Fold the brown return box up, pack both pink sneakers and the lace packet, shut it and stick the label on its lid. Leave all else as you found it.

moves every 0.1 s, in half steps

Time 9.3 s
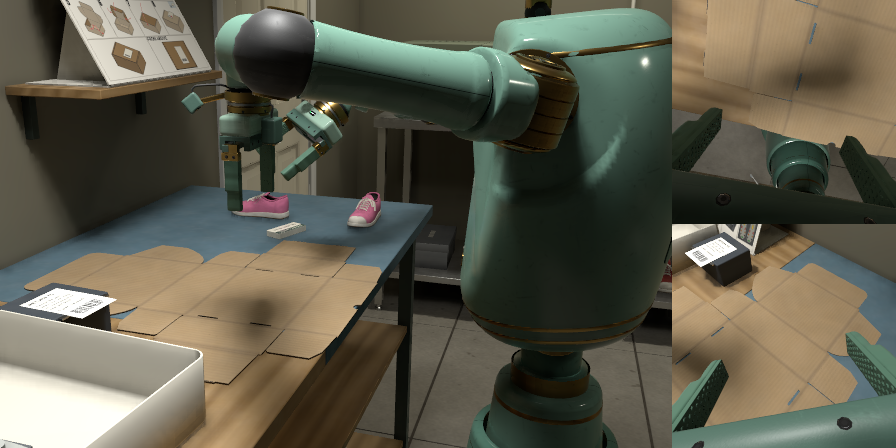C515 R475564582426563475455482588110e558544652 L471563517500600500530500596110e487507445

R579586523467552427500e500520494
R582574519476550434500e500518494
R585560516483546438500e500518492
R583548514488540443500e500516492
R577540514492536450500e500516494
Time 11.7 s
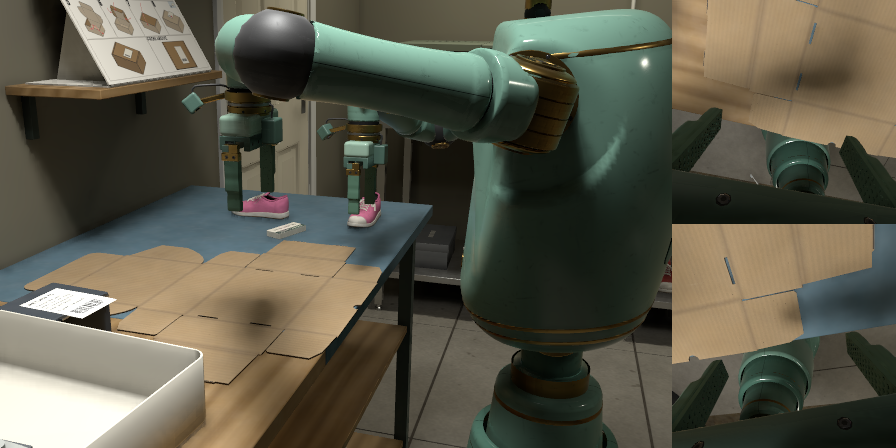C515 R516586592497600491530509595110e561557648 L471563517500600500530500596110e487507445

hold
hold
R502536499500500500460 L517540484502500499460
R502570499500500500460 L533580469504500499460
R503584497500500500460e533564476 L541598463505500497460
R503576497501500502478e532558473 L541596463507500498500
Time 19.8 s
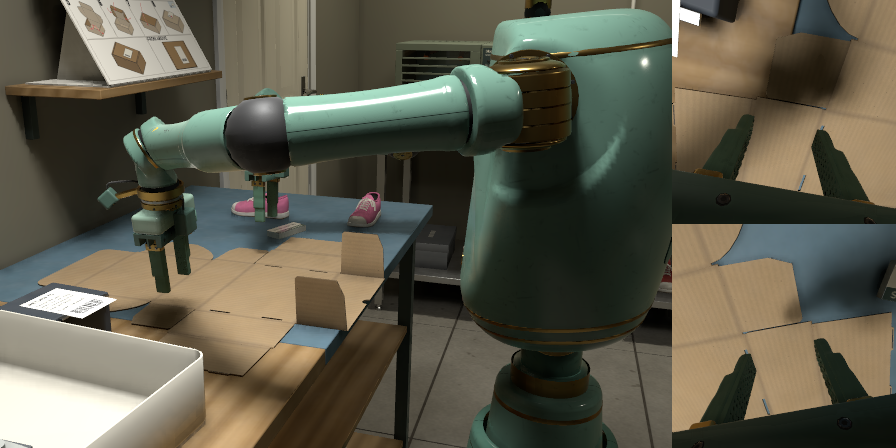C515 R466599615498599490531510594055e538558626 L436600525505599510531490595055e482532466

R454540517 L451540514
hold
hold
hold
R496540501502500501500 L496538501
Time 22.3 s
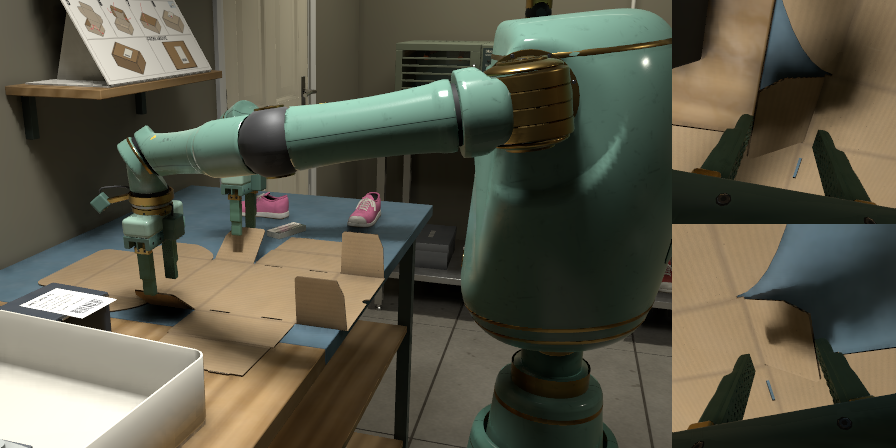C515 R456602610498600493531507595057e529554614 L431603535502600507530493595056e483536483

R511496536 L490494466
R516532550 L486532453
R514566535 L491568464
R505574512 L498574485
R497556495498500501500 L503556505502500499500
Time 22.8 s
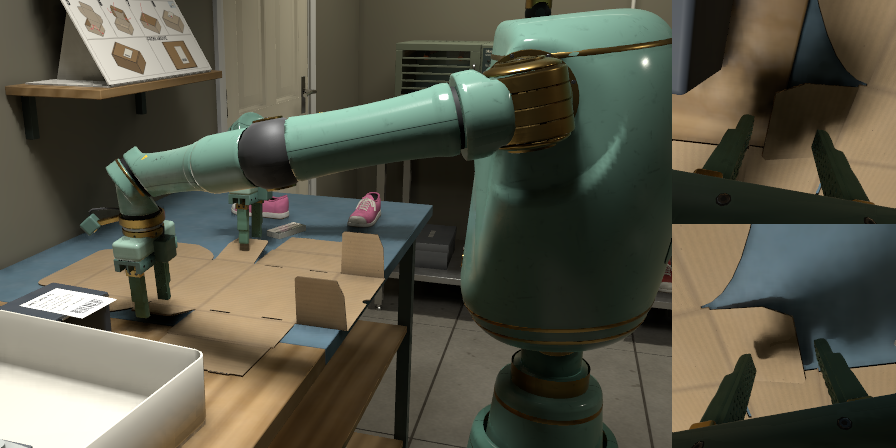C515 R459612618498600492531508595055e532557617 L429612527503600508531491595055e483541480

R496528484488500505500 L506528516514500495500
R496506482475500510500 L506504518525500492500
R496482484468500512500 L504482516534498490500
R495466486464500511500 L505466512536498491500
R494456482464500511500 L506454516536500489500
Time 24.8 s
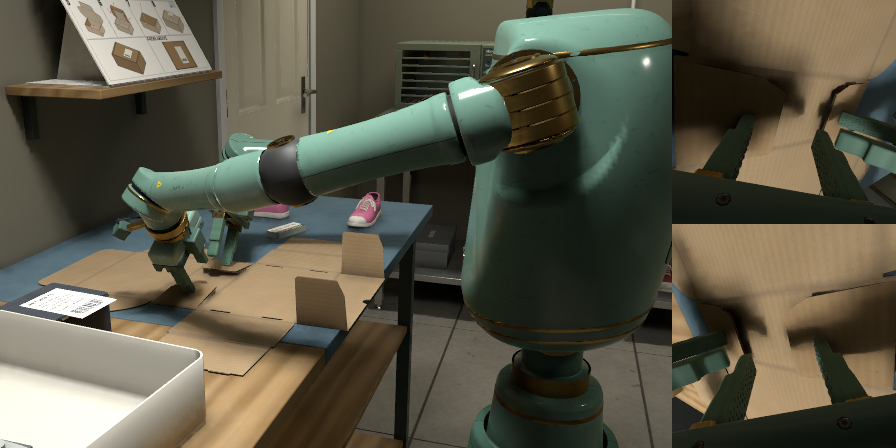C515 R447609583482582446525557578055e528558606 L440610562517582555525443578054e488548492

R502470507502500499500 L498468493496500501500
R507428520507500498500 L493428480491500502500
R515406539511500497500 L488406460488500505500e473438439
R523412556514500495500 L487410441486500505500
R535432571519500492500e512476557 L488430420482500506500
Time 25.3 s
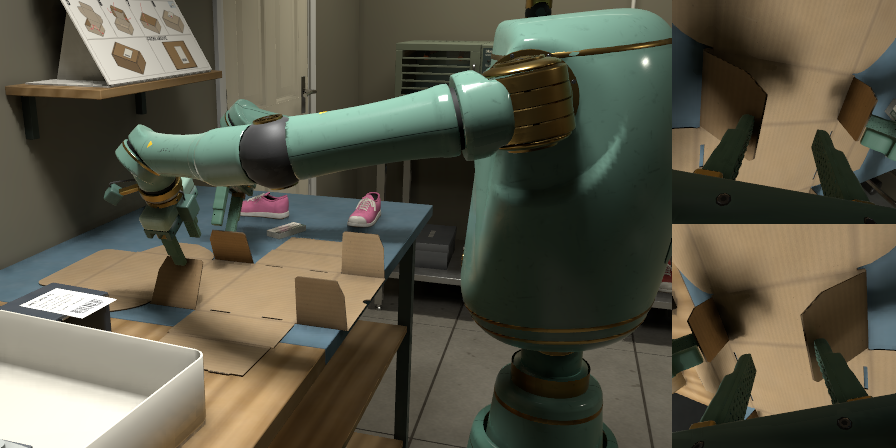C515 R450593590484587453527550582055e530557613 L438593555515587548526450582055e483538480

R548452583523500492500 L493452403478502507500
R564478585525500492500 L504480391476502506500
R577500584525498492500 L515498388473500507500
R585516578523498490500 L524514386475500508500
R588520573521500491500 L529518390478500507500
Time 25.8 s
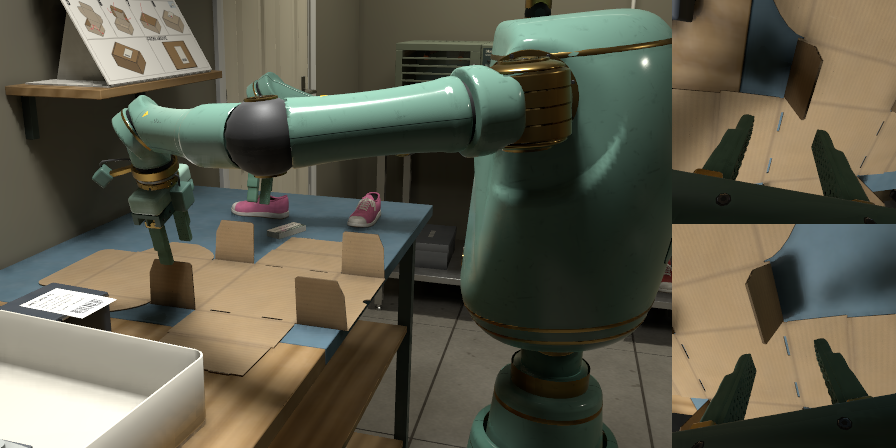C515 R467588611490596472529529591055e541558630 L439588528508596529529470591055e483531458

R592526568519500492500 L535524391480500505500e518484418
R593528564517500492500 L538526394481500503500
R593530562517500492500e576510551 L540530395482500504500
R589536561517500492500e575510545 L539534399482500504500
R576552555512498493500e569518529 L530552411487500503500
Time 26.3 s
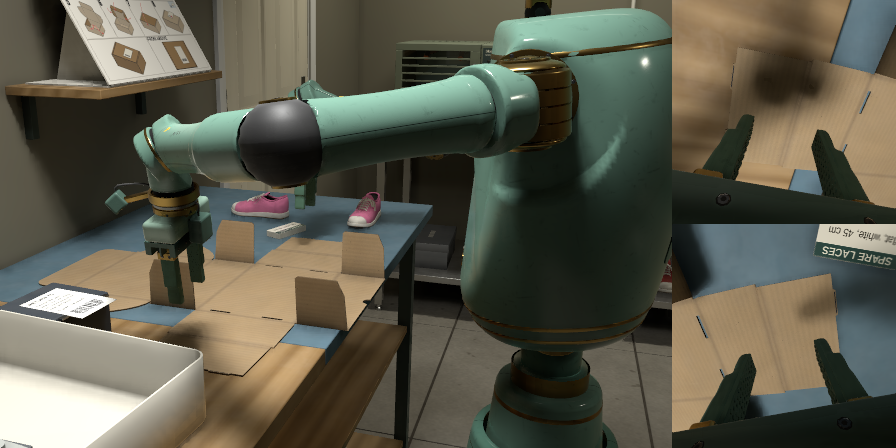C515 R490595627495599488531513594055e561562645 L448595501503599513530487594055e489529436

R556564548507498496500 L519564428489500501500
R531548531505500497500 L509548459
R511520511 L502520484
hold
hold
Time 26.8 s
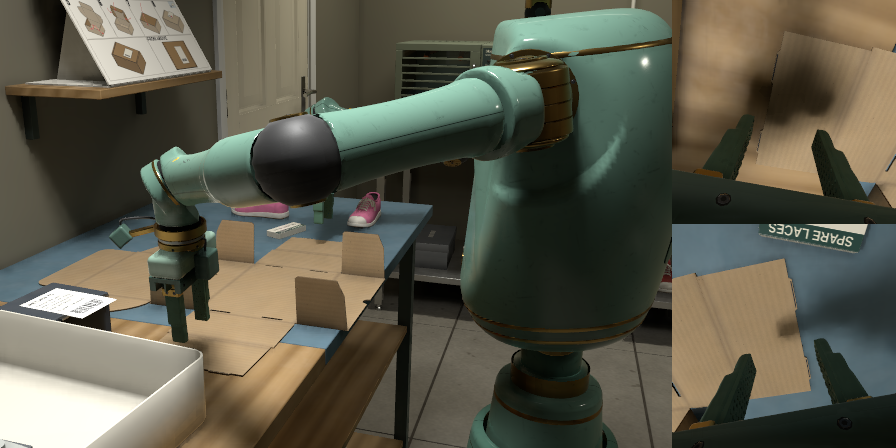C515 R497604634497600492531508595055e569566646 L451604492503600508530491595055e493532431

R499538496 L501536504500502500500
R496572493 L500570508
R496574493 L500574506
R497550497 L501552504
R501526498 L502528501
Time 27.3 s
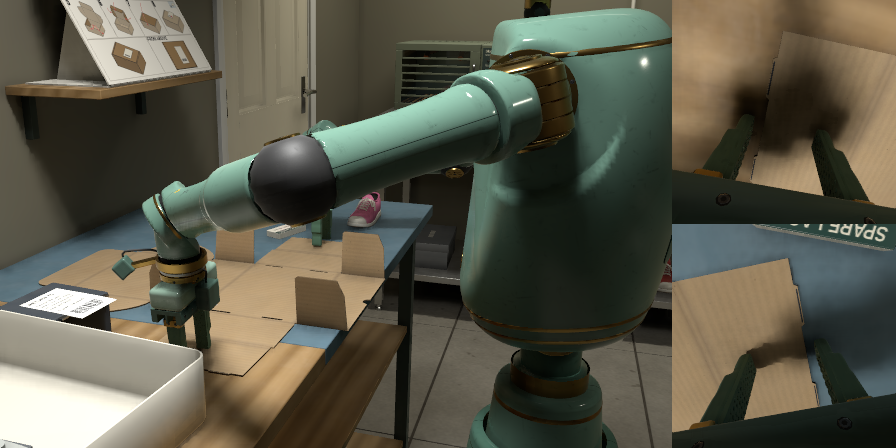C515 R496616633497600492531508595055e569572642 L450617493503600508531491595055e492538435

R502514499
hold
hold
R500508492 L504508507
R497502487 L507504514
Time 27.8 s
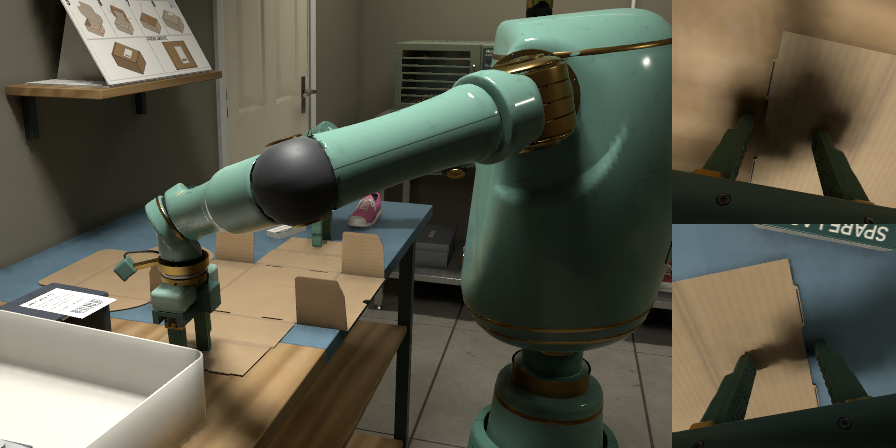C515 R496616633497600494531507595056e569572642 L450617493502600507531493595056e492539435

R495502480 L509504519
R495502480 L509502519
R497500487e495504495 L507500514
R498494491 L505496512
R497482489496500501500 L505482512
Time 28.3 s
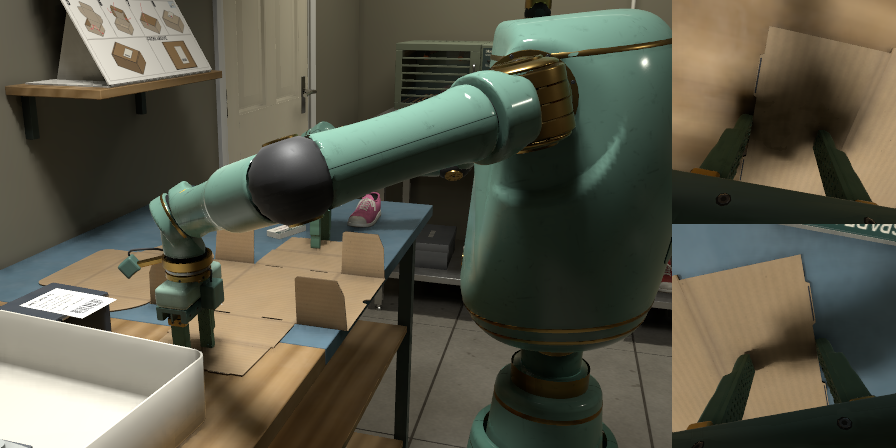C515 R496616630498600494531507595058e568573641 L451617495502600506531493595058e491539436

R495468486 L505468514
R494460482496500501507 L508460519504500499507
R493458478 L508456523
R491458471 L511456530
R490460466 L512460534
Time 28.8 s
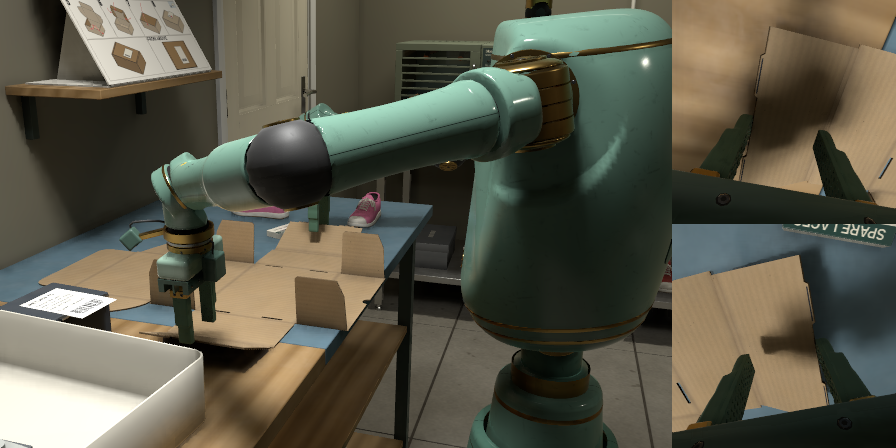C515 R495605628498600494532506595058e565567644 L452606498502600506530493595058e490534436

R487464462 L515466539
R489472464 L513472537
R499484496e499494504 L503484505
R512502534 L490502468
R518536550498500501500 L485534448504500499500
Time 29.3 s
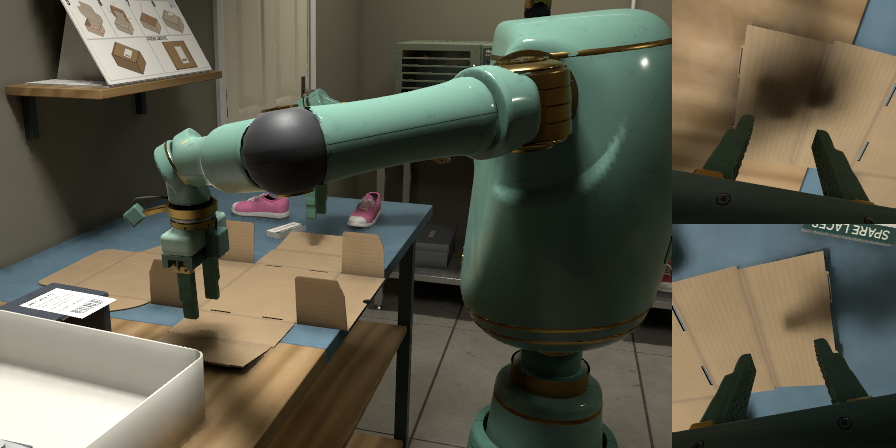C515 R494599626498600492531509595055e564564645 L453600499503600508531492595055e490531435

R517566544495500503500 L487564453507500498500
R510578523486500505500 L494576476514500495500
R501564502477500508500e526540478 L499564498522500493500
R496532484470500511500 L507532514529500491500
R492496475466500512500 L510496523534500488500
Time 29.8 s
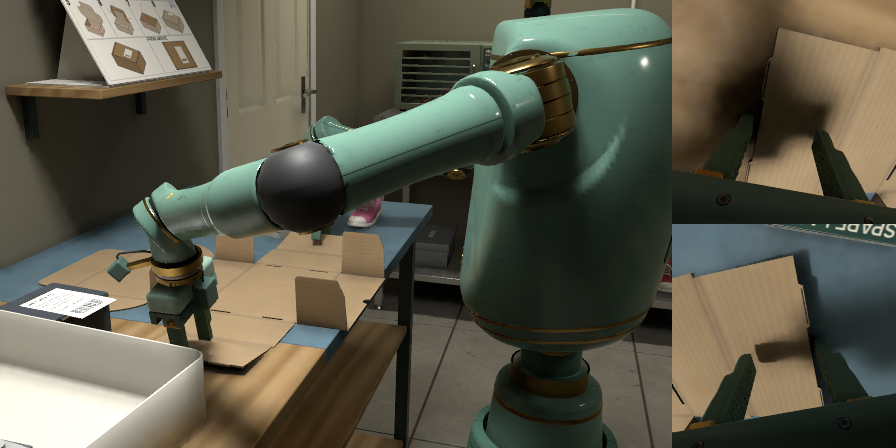C515 R496613631492597476530525592055e571573642 L451614495508597523530476592055e494540431

R491452471466500512500 L509450529536500489500
R489420462463500513500 L513418538538500489500
R486406457468500510500 L515404543534500490500e505470481
R485406455475500508500 L515406543525500492500
R485424455484500504500e480478507 L515424545514500495500
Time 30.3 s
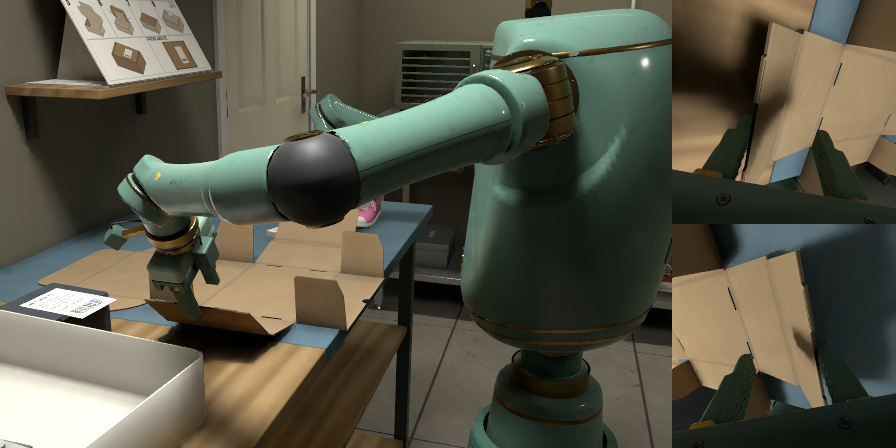C515 R493594622483586451526552581056e571568646 L454595504516585550527448581055e497535426

R488446460e477484500 L515446543
R488458460 L516456541
R486460457 L515458543
R479452439 L519454561
R474448419500500500500 L526450581
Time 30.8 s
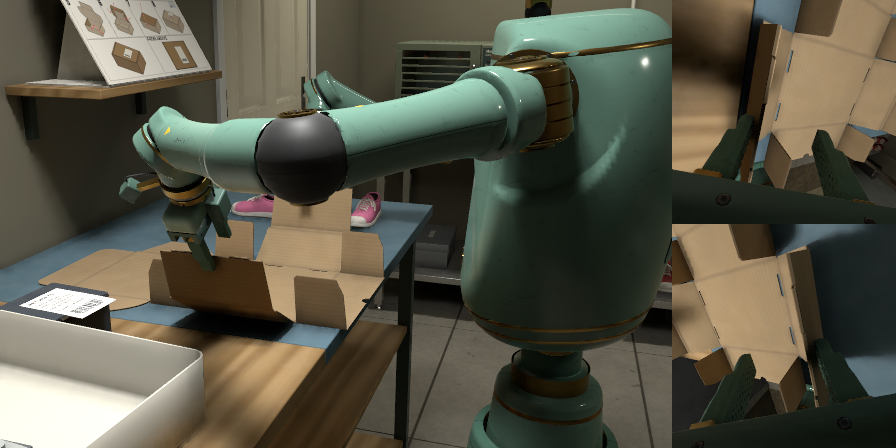C515 R488580609483584448526554580056e564564645 L458581516516584551526446580055e493531430

R469458405502500501500e437484473 L533458594
R467470398504500499500e432490459 L536470600498500501500
R466488394e435496450 L537488605496500501500
R468500401504500501500e441498447 L533500602
R479506430502500501500 L523508570
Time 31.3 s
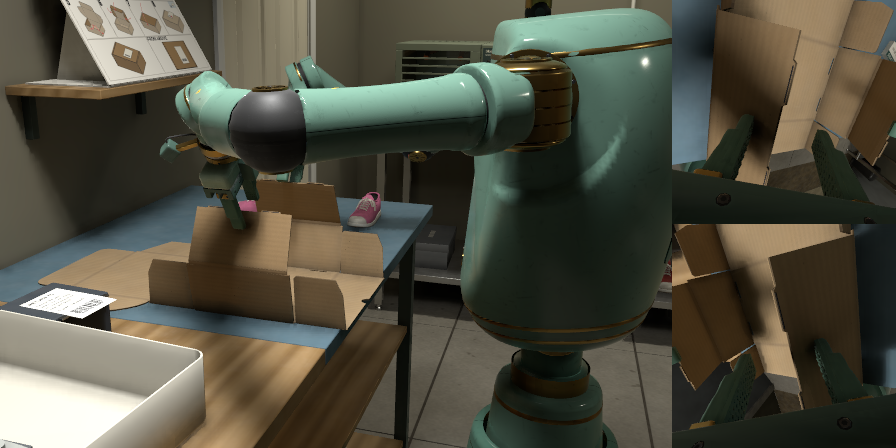C515 R480573583484586451527551582056e547562634 L467574543516586549526448582055e485527448

R490500466502500501500 L512502532498502501500
R499474504513494499500 L505474495488506507500
R505448528523486498500 L506448477480514513500
R503452534523478500500 L513452474479522515500
R498474524518470503500 L523474483482530514500
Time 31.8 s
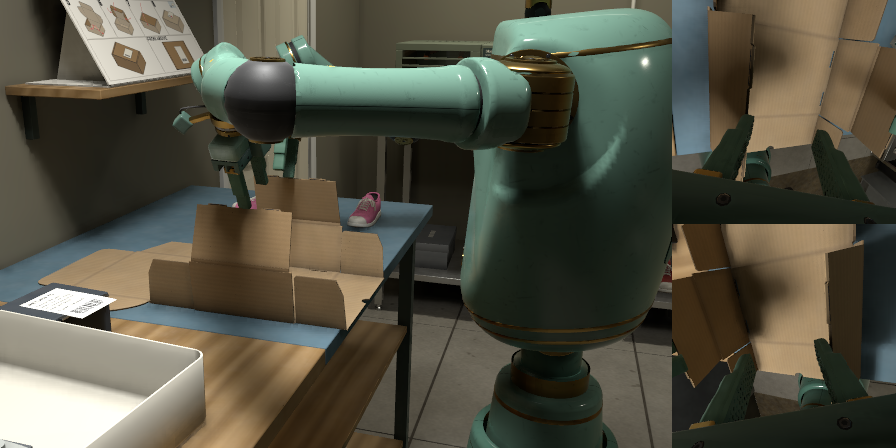C515 R479566583489592462519540590055e541551635 L470567543514592537537460584055e483519453

R492494516515466506500 L529492491486534513500
R489502511513464507500e481490485 L532502496490536514500
R490506508511464507500e484498481 L535508499493536513500
R490510506509464506500 L534510503493538511500
R490512506508464508500 L534512505493538511500
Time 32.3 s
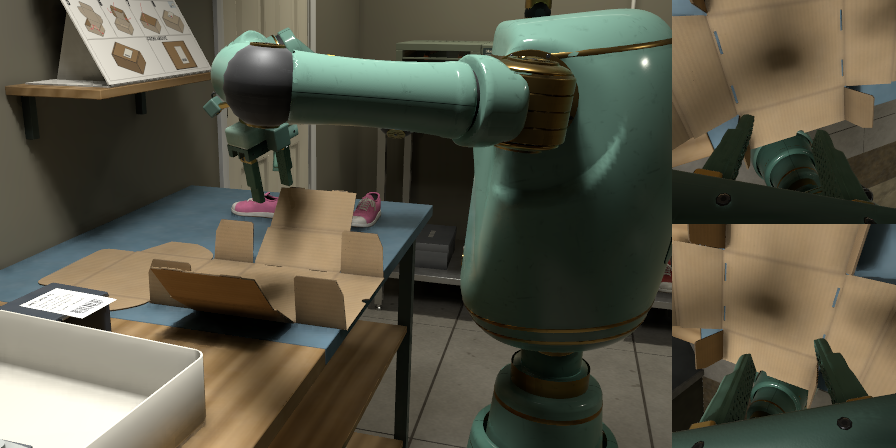C515 R476565586495595469487530595055e536548631 L478566543512596524567474570055e483516457

R488514505506464508500 L536514505495536511500
R488516505507464506500e490490491 L536516505495536511500
R489516503509464506500 L538516506495538511500
R487518503508464508500 L537516508495538511500
R485520502508464508500e490496489 L539518508495536511500
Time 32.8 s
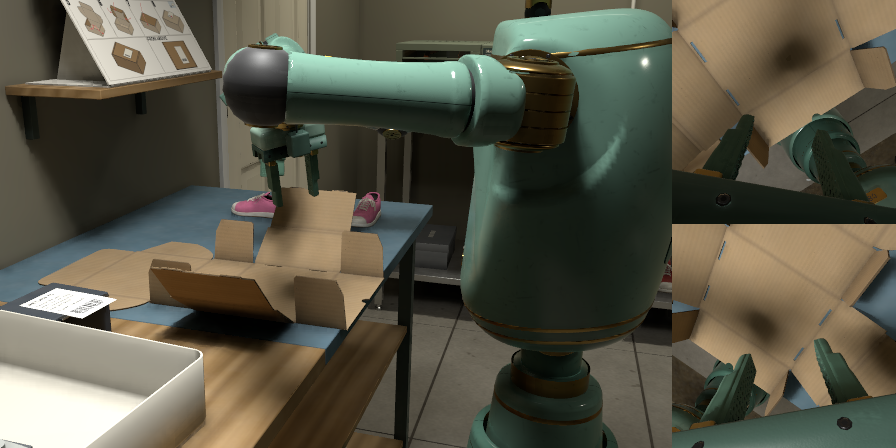C515 R473569587498597475454522586055e534548627 L487570545509598516589485544055e482517463

R485522502508464508500 L539520510493536511500
R485522500508464508500 L540522515493536511500
R484526498506464508500 L543526518495536511500
R484528498506466508500e491502481 L544528520495538511500
R482530497508464508500e491502481 L548530523495538511500
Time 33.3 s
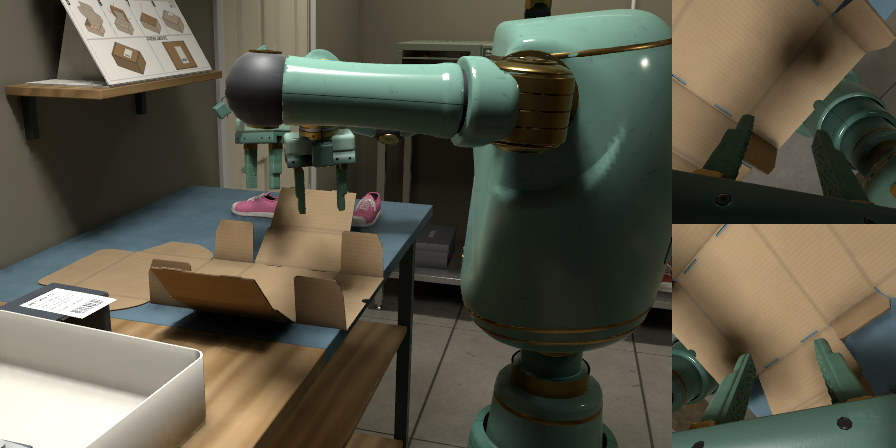C515 R468576587499598481427512568055e532550622 L498576549503600508599497512055e481519473

R480532497508464508500 L549532527495536511500
R479540494509464506500 L549536527495536511500
R479544494508464508500 L549540527495536511500
R479558492506464508500 L547554527496536509500
R483574493506468508500 L543572526496532509500
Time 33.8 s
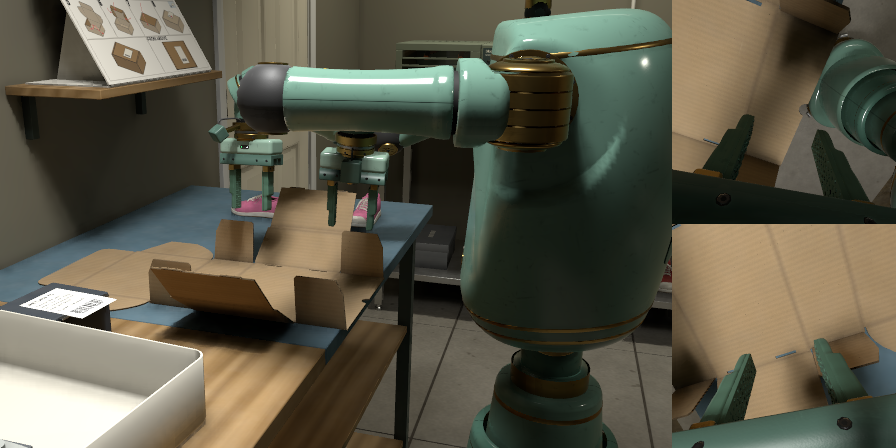C515 R463586586498599487408503540055e530555614 L511587556494600503597506478055e483525489

R489594495505480505500 L528592518498520506500
R494598498 L514600508499508502500
R498566499501498502500 L504568499
R500526500 L501526498
L501504498502500501500
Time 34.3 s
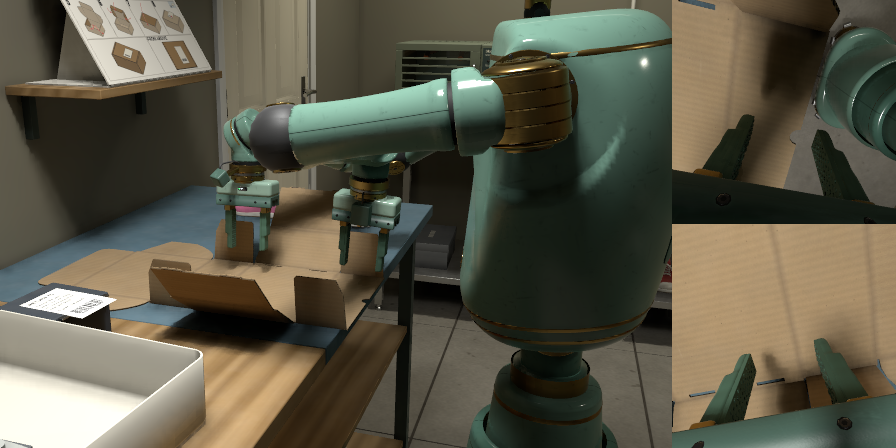C515 R461604586497599489405500531055e532563609 L514604558492600502595508469055e485537494

hold
hold
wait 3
L500502500
hold
hold
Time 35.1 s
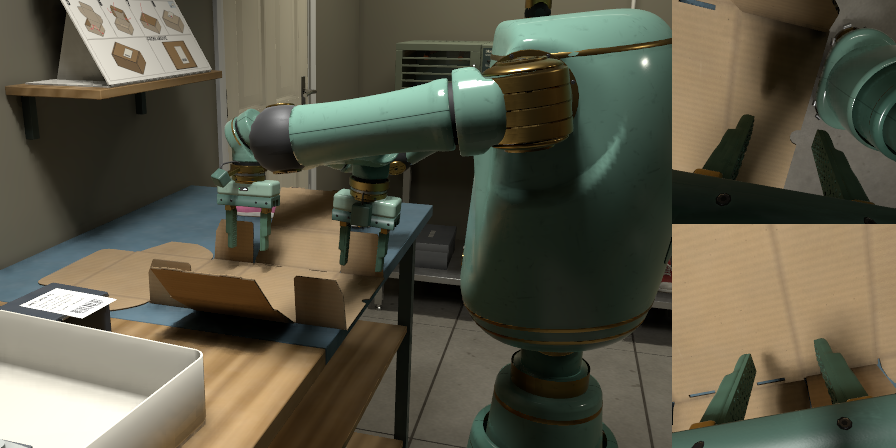C515 R461604586496599489405500531055e532563609 L514605558492600503595509469055e485537493

hold
R502528501500500500540 L502520501503500511500
R503552503500500500540 L502536499508500525500
R503558503500500500533 L504544501509500529500e511524520
R503546503 L503544503509500527500
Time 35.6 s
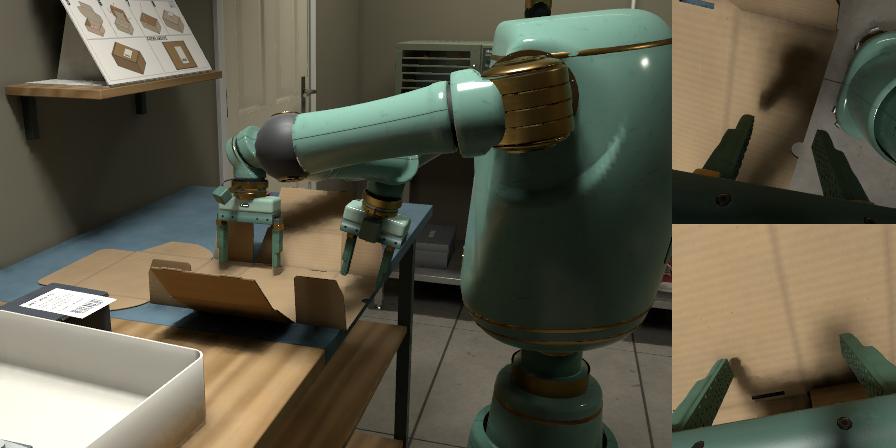C515 R461613586496599489405500531100e534566608 L515612558476597507592525470055e487541496

R501534502 L497544503510500525500
R501526502 L493540502507500520500
R500516500 L496526501505500512500
hold
L498504499
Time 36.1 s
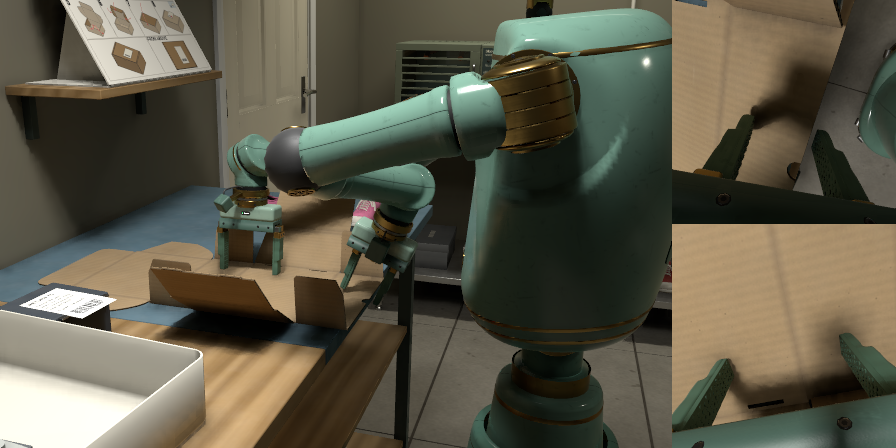C515 R461616587496599489405499531099e534567607 L514618559464593512588538471055e489546498

hold
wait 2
L498502501
L498504501
hold
hold
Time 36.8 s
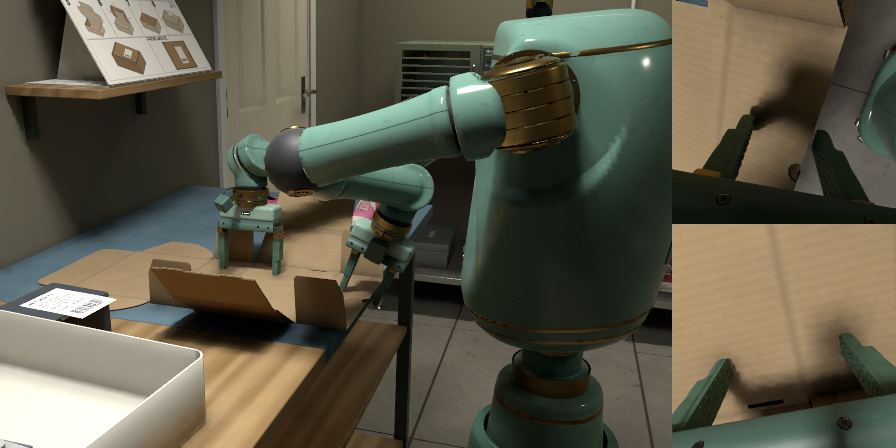C515 R461616587496599490405499531099e534567607 L514618559464593512588538471055e489546498

L498502499
hold
L496500501
L491496504
L486486505
L489476503
L486466505504500499500
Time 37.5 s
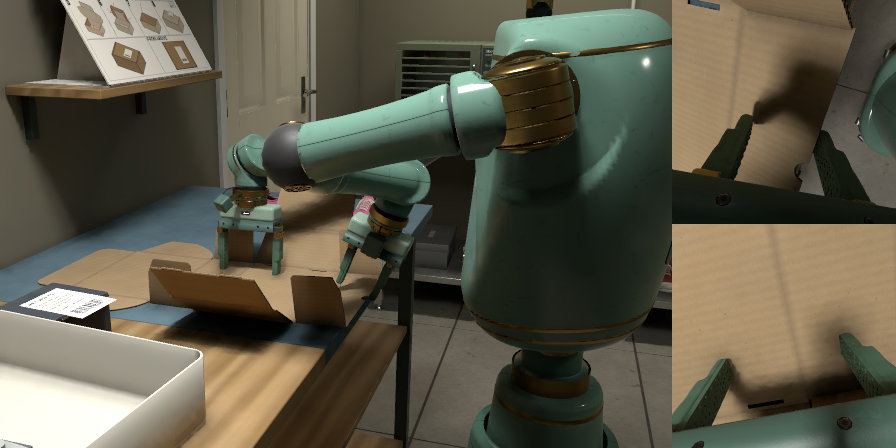C515 R461616587496599490405499531099e534567607 L512615559465593512588537471056e488544498

L482460506511498497500
R502514499 L473456507519498492500
L464456509524500488500
L460464510523500485500
L464476509517502484500
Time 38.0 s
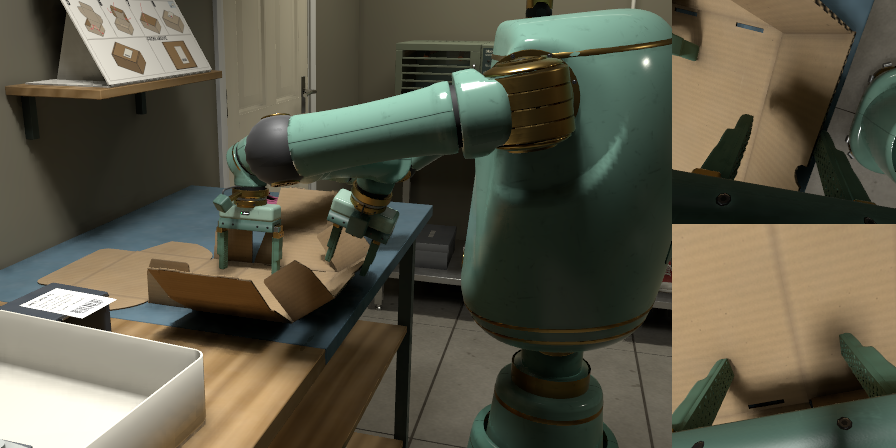C515 R461616587496599490405499531099e534566607 L507604561474593526592532476056e484540485

L468484510512502485500
L471488509510502484500
L471492509509504480500
L468498510510508472500
L473508516511510468500
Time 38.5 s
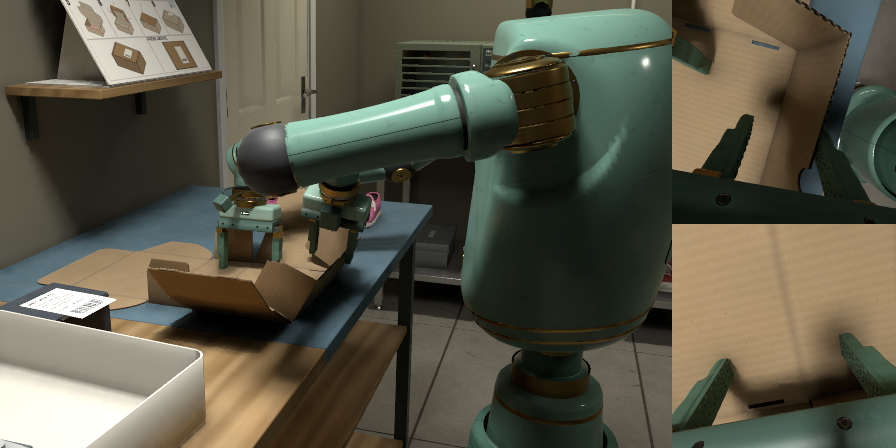C515 R461616587496599490405499532099e534567607 L500601563494594535595516474056e483541474

L488522524511510466500
L500526525509508473500
hold
hold
hold
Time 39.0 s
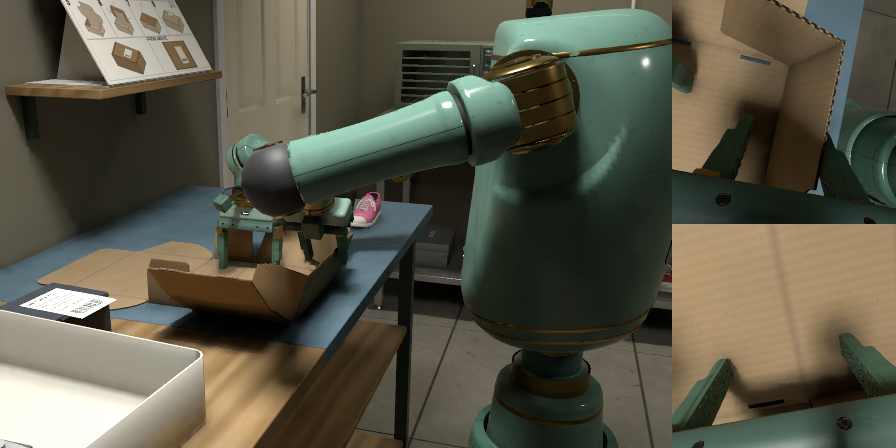C515 R461616587496599490405499531099e534567607 L499604567513591540595500469055e485547473

L493504502500500500460
L493504504500502500460
L493504504500502500460
R504510499
R504494499
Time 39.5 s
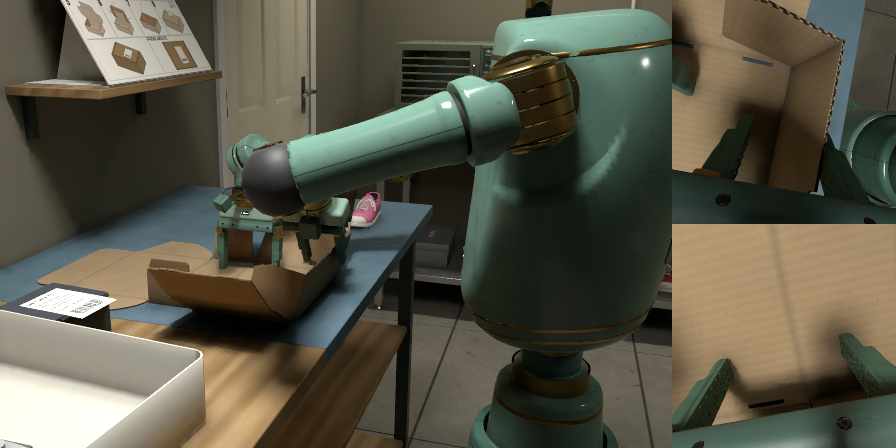C515 R461616587496599490405499531100e534567607 L498604567514591540595500468048e485547473

R499476502
R476468519 L500502500500500500468
R454474533 L502502499
R445480545
R451484553500502500500
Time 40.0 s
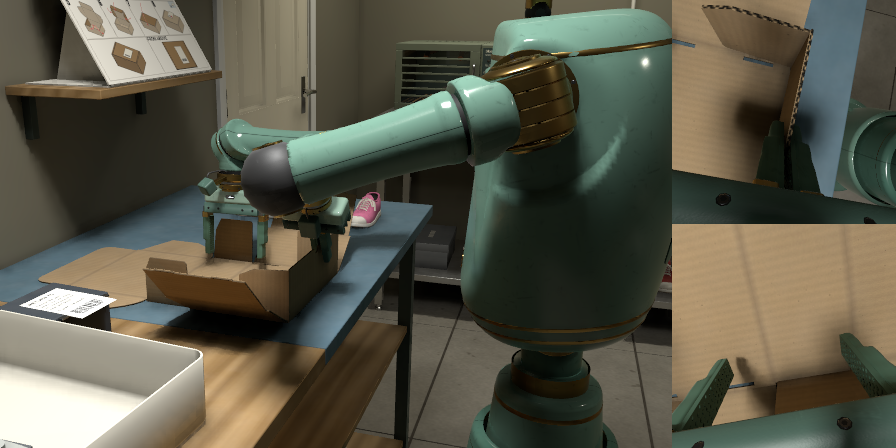C515 R452609594497599489405500531100e528557605 L498604567513591540595501468003e484547473

R475488564
R501494566
R518502542
R527504509
R523502492
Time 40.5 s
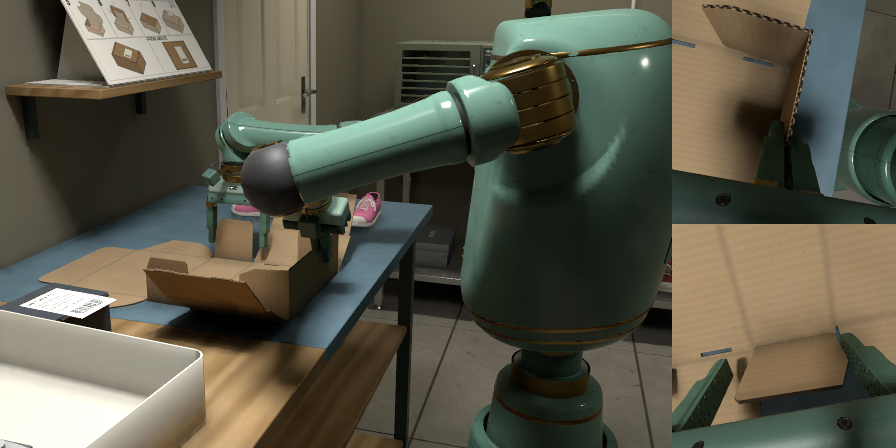C515 R454608604496599489405499532101e528555610 L498604567514590540594500467003e484547473

R519500492
R519488491
R523476490
R528468487
R535466484
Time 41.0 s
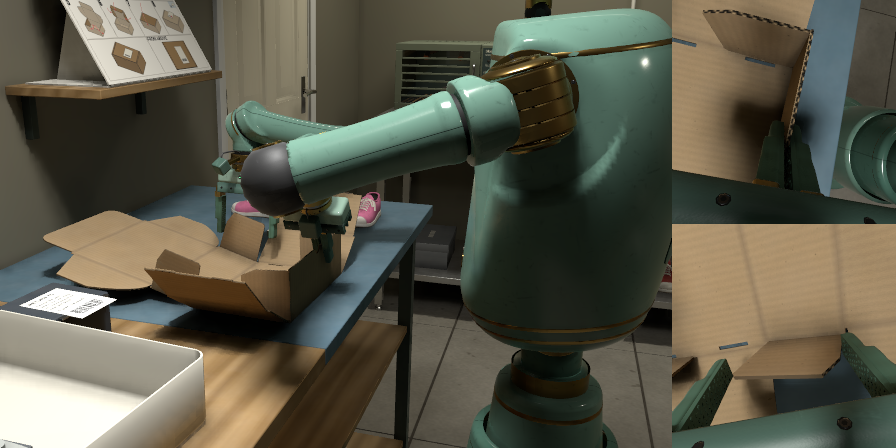C515 R460601602494599490405498532102e533560615 L499604567515590540594499466003e484547473

R540468482
R544472481
R551480478
R555486479
R555496479
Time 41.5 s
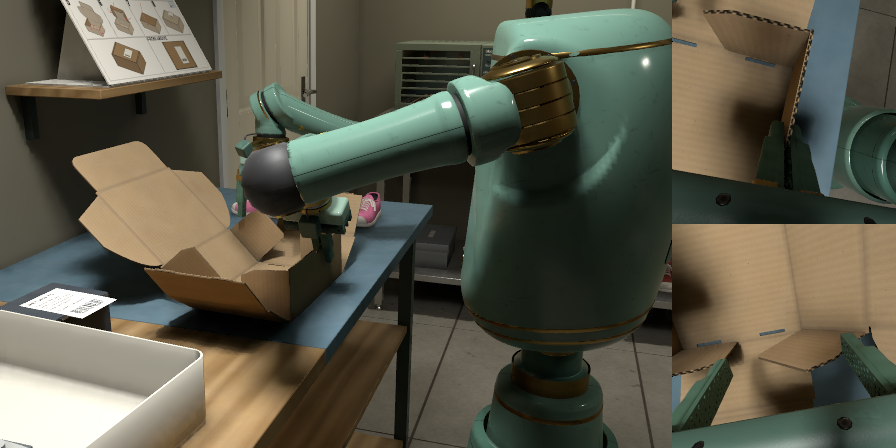C515 R471593598493599490405497532101e539563622 L499604567515590540594499466003e485547473

R553502479
R551508480496498491500e519504522
R548512484495498486500
R538516487493500486500
R529518491495500488500
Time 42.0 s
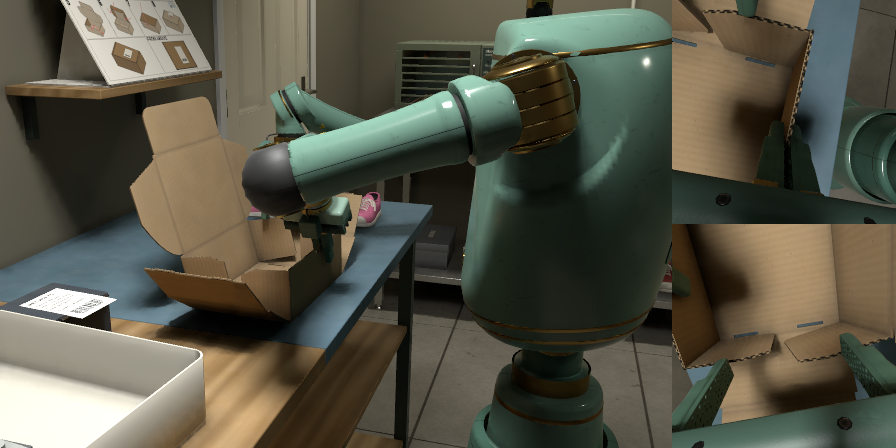C515 R483593594498599488405502532100e544564628 L499604567515590540594499466003e485547473

R522518493496500491500
R516520494
R507522496500500500500
R501524498500500506500
R498522499501500504500
